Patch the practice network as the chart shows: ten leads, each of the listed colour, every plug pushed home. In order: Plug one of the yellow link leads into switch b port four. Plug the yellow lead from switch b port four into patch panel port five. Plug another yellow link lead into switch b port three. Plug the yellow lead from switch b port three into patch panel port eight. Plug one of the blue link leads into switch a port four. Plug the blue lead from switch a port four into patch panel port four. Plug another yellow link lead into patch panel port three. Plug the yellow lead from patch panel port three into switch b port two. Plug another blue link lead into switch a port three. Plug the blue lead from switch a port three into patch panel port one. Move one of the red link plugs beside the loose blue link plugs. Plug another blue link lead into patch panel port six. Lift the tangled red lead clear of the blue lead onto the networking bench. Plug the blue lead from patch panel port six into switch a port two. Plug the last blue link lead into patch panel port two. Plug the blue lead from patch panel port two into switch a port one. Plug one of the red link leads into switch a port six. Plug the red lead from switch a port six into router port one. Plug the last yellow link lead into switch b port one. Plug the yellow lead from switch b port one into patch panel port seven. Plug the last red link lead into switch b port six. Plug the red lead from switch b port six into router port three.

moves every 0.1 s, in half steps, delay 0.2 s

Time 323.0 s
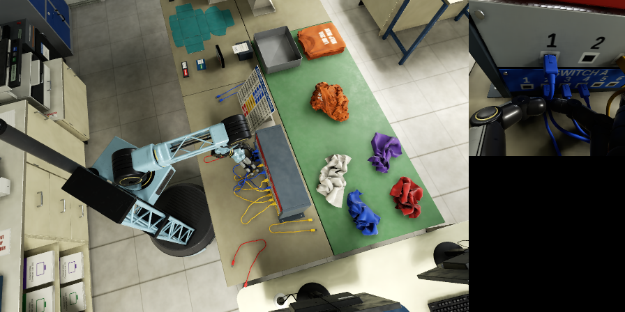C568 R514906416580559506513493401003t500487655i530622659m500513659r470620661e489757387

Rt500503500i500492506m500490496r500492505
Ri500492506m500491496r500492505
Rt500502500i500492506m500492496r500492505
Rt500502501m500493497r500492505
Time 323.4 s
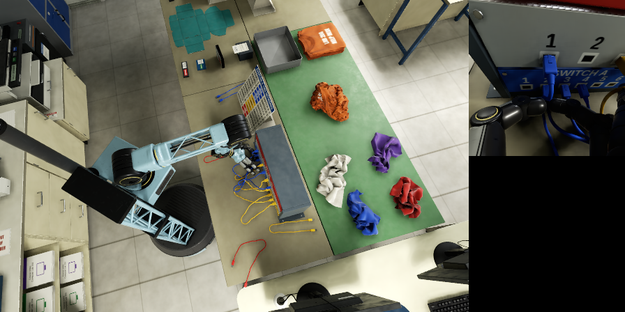C568 R514906415580559506513493401002t500487655i530617664m500512659r470610668e489757387

Rt500501501i500492506m500494498r500492505
Ri500492506m500495498
Rt500500501
Ri500493505m500496498r500499500
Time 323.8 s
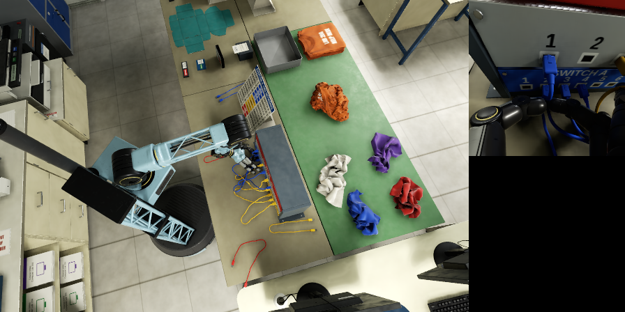C568 R514906415580559506512493401002t500487655i530615665m500512659r470603673e489757387

Ri500495504r500501499
R511502504501498502500i500496503m500497499r500502498
R504500503t500497502i500501499m500500499r500509495
R496500502503498501500t500493502i500506495m500505500r500516490
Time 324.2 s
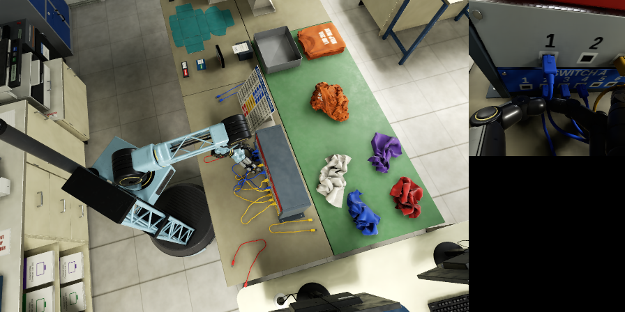C568 R514906415580559506512493401002t500487655i530614666m500512659r470601674e489757387

Rt500491503i500509492m500508501r500519487
R494500501t500491502i500510491m500508501
R482490495t500492502i500510491m500504500r500509492
R460480490
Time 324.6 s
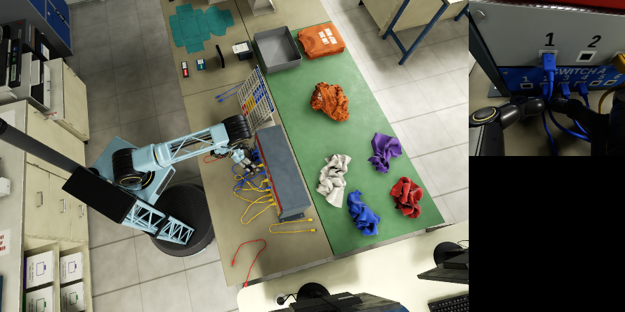C568 R513906415581559506512494401013t500482656i530619662m500518660r470618663e489757387

R437464483t500495502
R421454493i500499500
R422450521498498501500t500500501
R430458557497496504500t500502500i500498502e482474542
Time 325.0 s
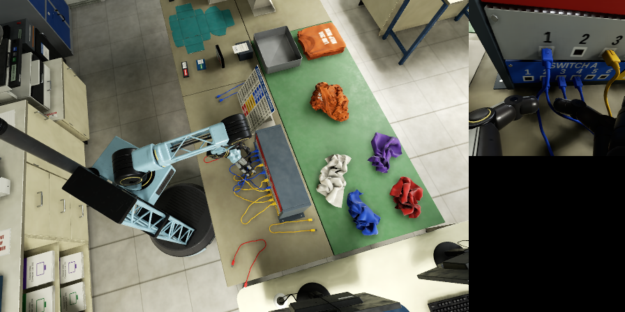C568 R503901413580560507513494401022t500475658i530628654m500520660r470624657e489753388

R442472587496492506500t500503499
R452484604496492506500
R457490611497490508500
R458494613497490508500
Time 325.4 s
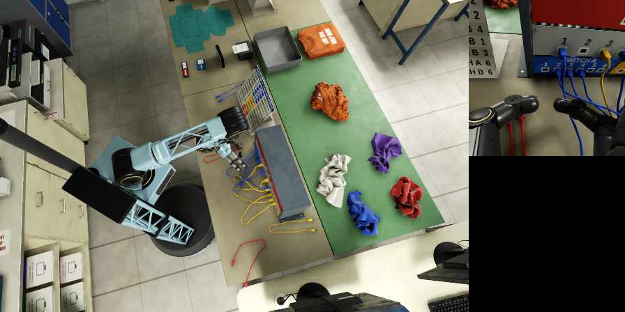C568 R489893426578562509517493402021t500476658i530626656m500520660r470624657e484749398

R459496610497490508500
R459500610497492508500
R459502610497492508500e472500553
R459502610497490508500e471504551
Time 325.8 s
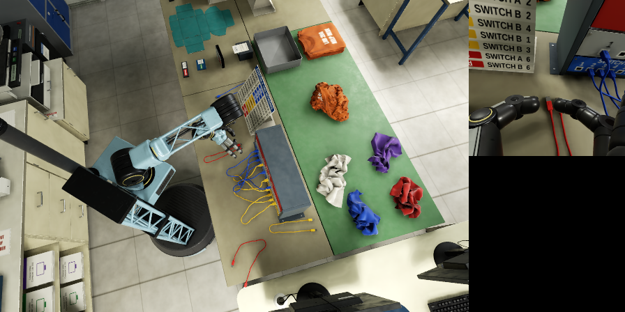C568 R482892446574566512523492403020t500477658i530625657m500520660r470624657e479747408

R458504608497490508500e469504552
R459504610497490508500e466506554
R457504611495490509500e465508552
R459504610495490509500e464506550
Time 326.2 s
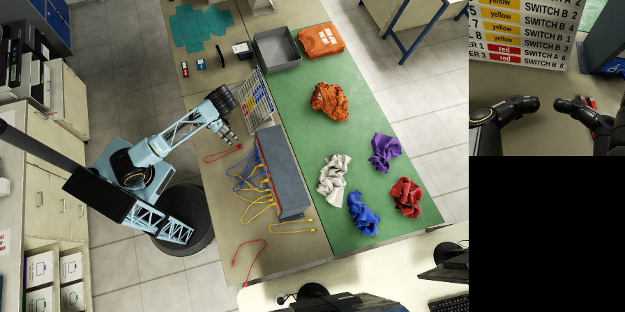C568 R473893468570570515529491405020t500477658i530625657m500520660r470624657e473748419

R458504608497490508500e467514547
R459504610497490508500
R459506610497490508500
R459510610497490508500
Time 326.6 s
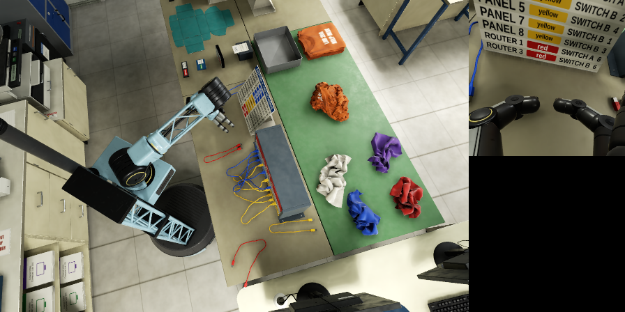C568 R463894494565574517537489408020t500477658i530625657m500520660r470624657e464750433

R456512609496490506500
R458514608496490506500
R458516608496490506500e461540543
R461522600496492506500
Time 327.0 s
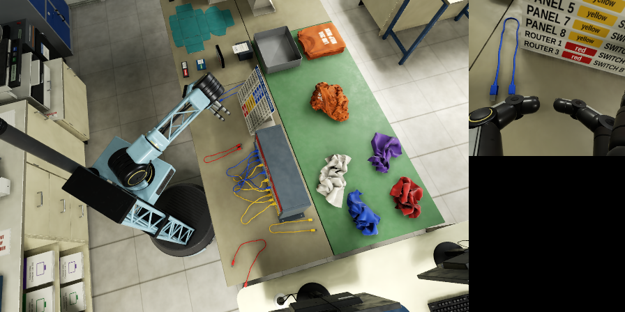C568 R455896516560578518543488410020t500477658i530625657m500520660r470624657e454756443

R470530581496492506500
R478534557
R490522527
R497506508503498501500
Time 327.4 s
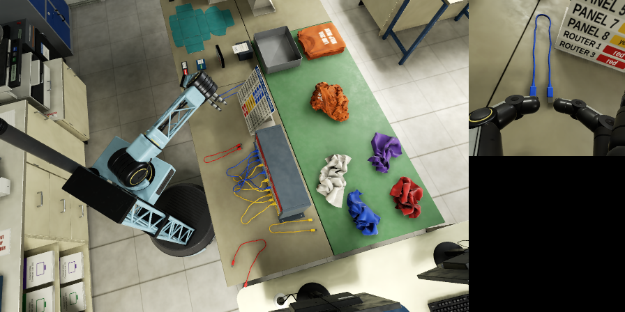C568 R448900534556581519548487413020t500477658i530625657m500520660r470624657e448763450

hold
hold
R511518504
R519534508500498500500
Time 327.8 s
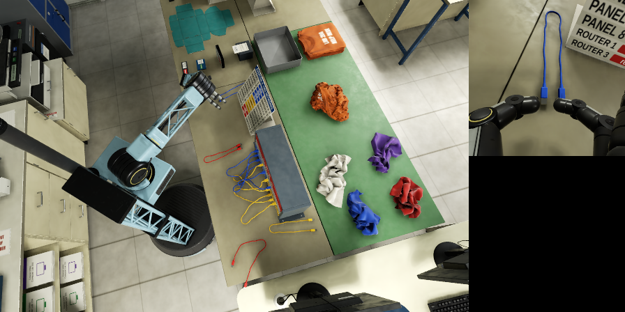C568 R447903538555581520549487414020t500477658i530625657m500520660r470624657e446766451

R524544509
R519538508500496500500
R511534504
R505524502
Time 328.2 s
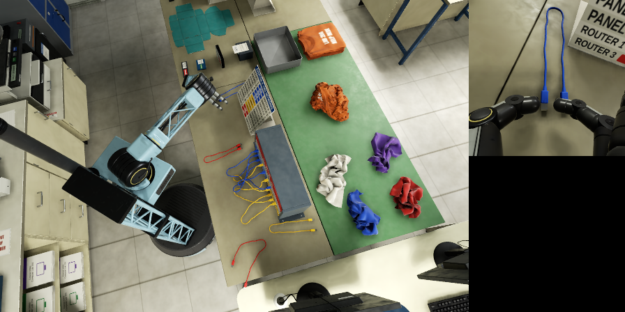C568 R450910539555581520550487414020t500477658i530625657m500520660r470624657e446772452

R500514500
hold
R499504498m500501501
hold
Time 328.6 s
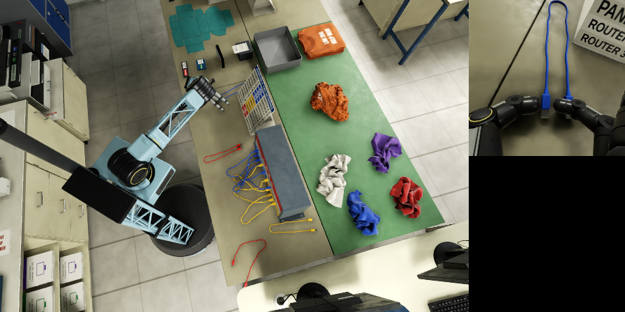C568 R451914540555581521551487415019t500478657i530625657m500520659r470624657e445775452

Rm500501502
Rt500501501m500500501
Rt500504501m500496501
R499502498
Rt500504500m500496500
R500502500t500504500m500495500
Rm500495500
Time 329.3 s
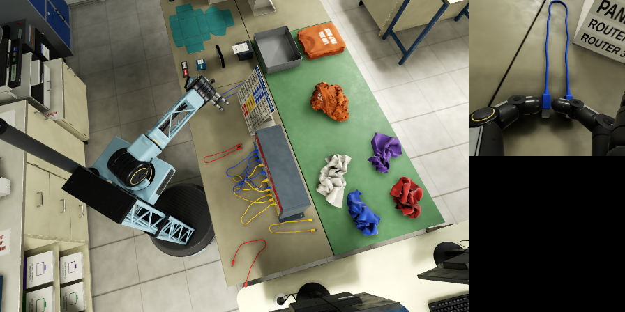C568 R451913540555581521551487415012t500481658i530625657m500516660r470624657e445775452

Rt500501499m500496498r500500501
Rt500507495i500496503m500487492r500496504
Rt500513491i500493506m500478485r500493506
Ri500493506m500478486r500493506
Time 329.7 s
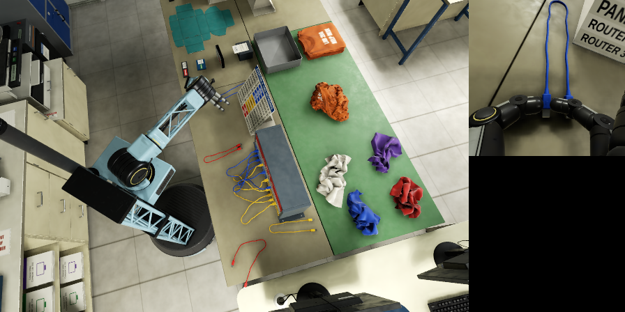C568 R451914540555581521551487415008t500483658i530624658m500514659r470624657e445775452

Rt500512494i500492506m500481490r500492506
Rt500511494i500492506m500482490r500492506
R499498498t500512493i500492506r500492506
R496484497t500514492i500492505m500479487r500492505
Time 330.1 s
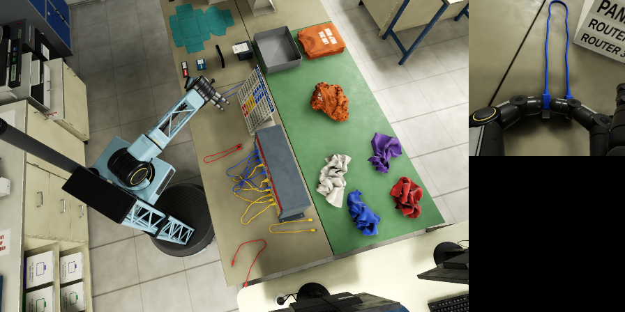C568 R451914540555581521551487415007t500483658i530614666m500513659r470616664e445775452

R491466495t500515491i500492505m500477486r500492505
R485446492t500516490i500494504m500476484r500492505
R481440489t500513492i500492504m500480488r500492505
R487460491t500509494m500485491r500492505
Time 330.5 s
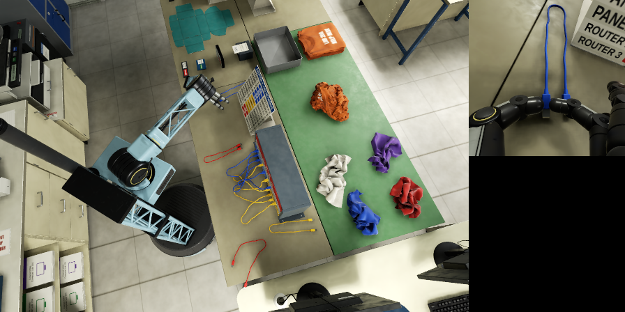C568 R449908539555581521551488415007t500483658i530605672m500513659r470607670e446769451

R494484496t500511493i500497502m500483490r500493504
Rt500513492i500496502m500480488r500496502
Rt500510494m500485491r500497501
Rt500507496i500498501m500489494r500498501
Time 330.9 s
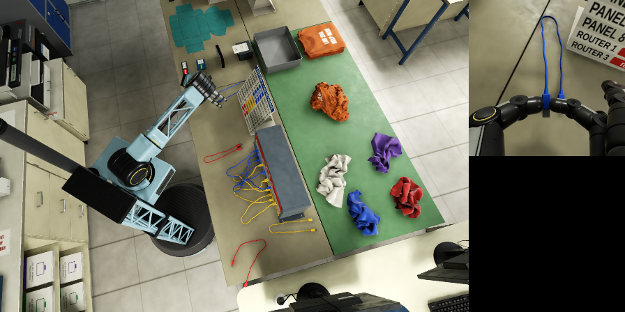C568 R447902538555581521551488415007t500483658i530600675m500513659r470598675e447764451

Ri500511493r500511494
Ri500516491r500516491
Ri500515490r500515490
Ri500515490r500514490
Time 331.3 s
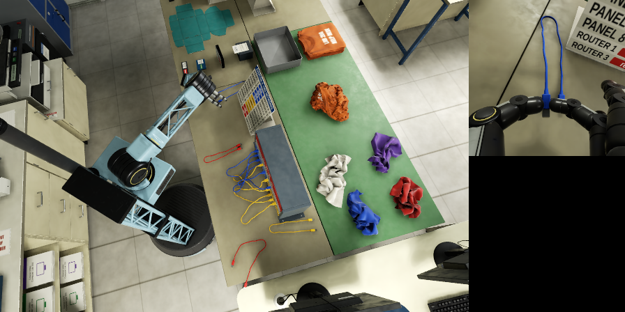C568 R447902538555581521551487415006t500483658i530605671m500513660r470606671e447764451

Ri500513489r500513490
Ri500512490r500512490
Ri500505495
Ri500506495r500504496
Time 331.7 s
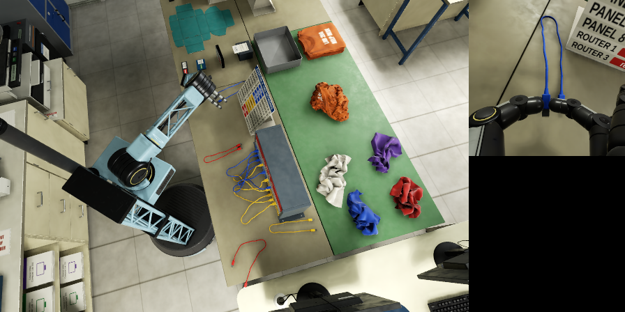C568 R447902538555581521551487415006t500483658i530620661m500513659r470623658e447764451

hold
hold
R473498486500496500500e500496500
R443496474500494500500e498492501
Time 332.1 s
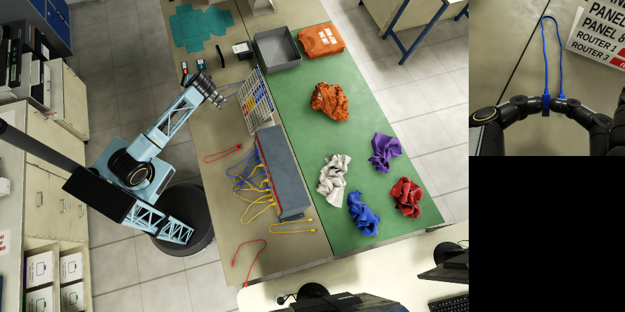C568 R447902538555581521551487415006t500483658i530624658m500513660r470624658e447764451

R421494464500490500500
R416494462500488500500
R414496459500488500500
R413496457500486500500
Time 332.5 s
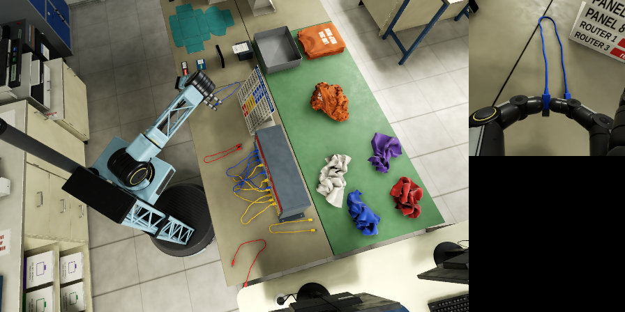C568 R434901531553581524556488418006t500483658i530624657m500513660r470624658e445762452

R421496453500476500500
R434496449500464500500
R464498451500452500500e525472477
R486500456498446501500e537472467
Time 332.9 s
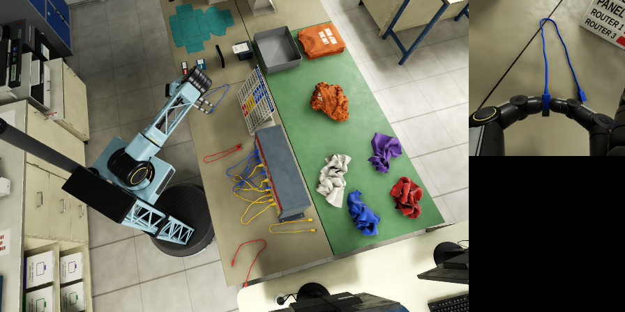C568 R417901522549581533569488429006t500483658i530624657m500513660r470624657e443757453

R502500462499444503500e549470455
R507498463501446502500
R509500463501446502500
R509500463501444502500
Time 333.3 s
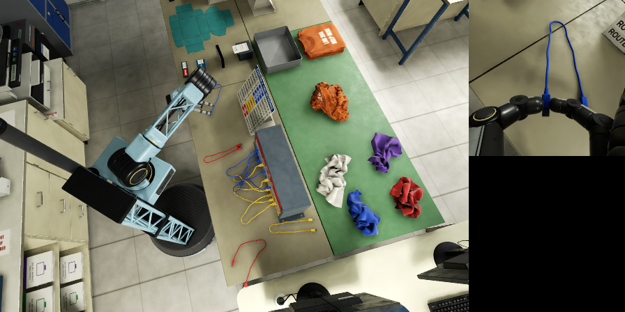C568 R415901515535581547589487456006t500483658i530624657m500513660r470624657e449753448

R512500465499444503500
R521500466501444502500
R531502468501444502500
R541506470501444502500
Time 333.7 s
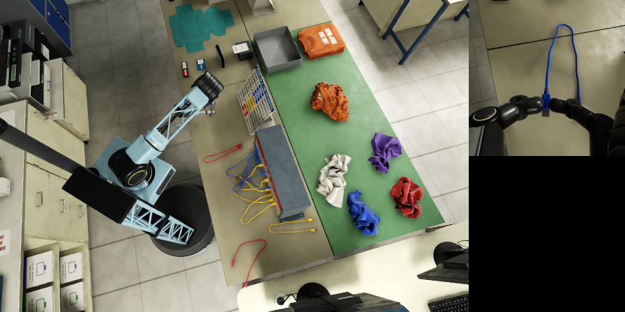C568 R417900507512581557599487498006t500483658i530624657m500513660r470624657e461747435

R554506474501444502500
R563506475501444502500
R569506474499444503500
R572508475499444503500
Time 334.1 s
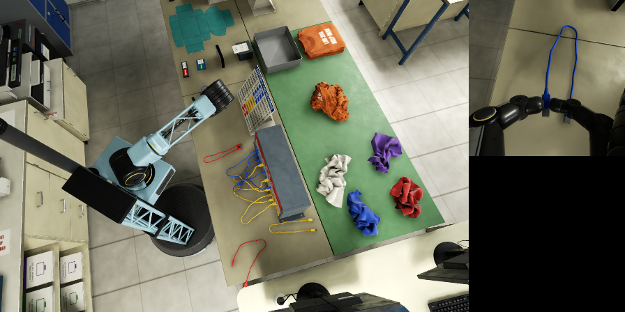C568 R426902501489581558592487536006t500483658i530625657m500513660r470624657e473746419

R578510472501444502500
R583512470501446502500
R589512464501450502500
R590514462501458502500
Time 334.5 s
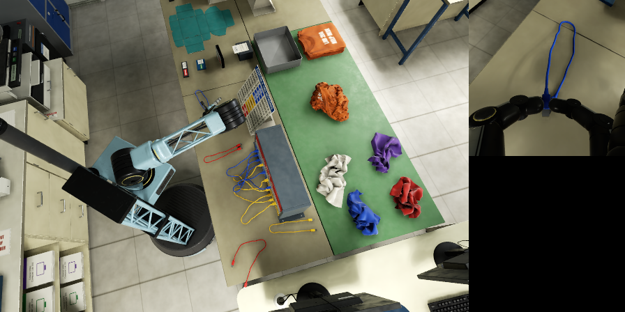C568 R438904496470581550574487565006t500483658i530625657m500513659r470624657e483752403

R591518459501464502500
R587518459501470502500
R574516465501476502500
R558512473500482500500
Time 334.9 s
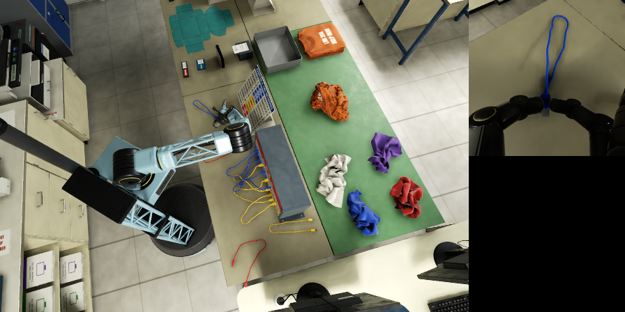C568 R456907487457581539552487584006t500483658i530625657m500513659r470624657e491766382

R533508485
hold
hold
R498500501500500500500
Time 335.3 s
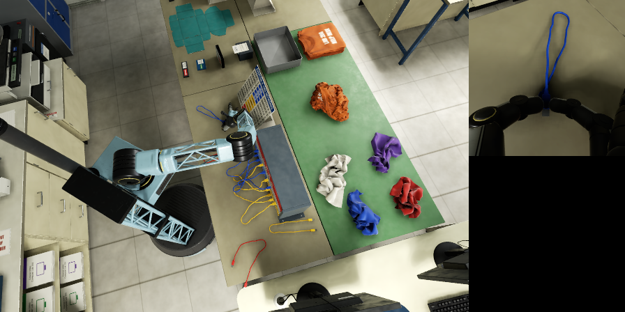C568 R466909482453581534543487589006t500483658i530625657m500513660r470624657e493774375

R500500500
hold
R498498496500502500500
R488494479500510500500
